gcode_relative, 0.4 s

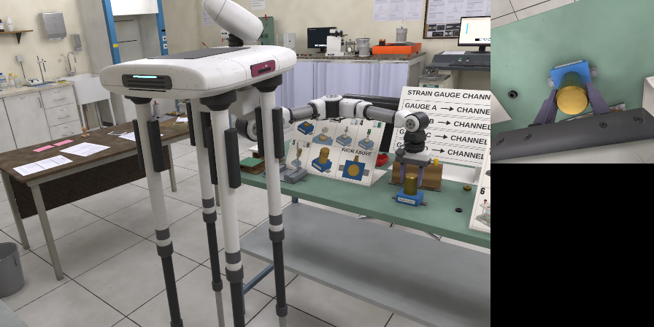R 438 -550 82, 0 0 -100, 12 99 0, 48. Base. Camera -995 -805 696, 77 53 -35, 54 -84 -7

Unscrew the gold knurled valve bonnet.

G91 G1 X-0.1 Y-0.7 Z0.4 A-0.1 B-0.2 C47.0 S39.0
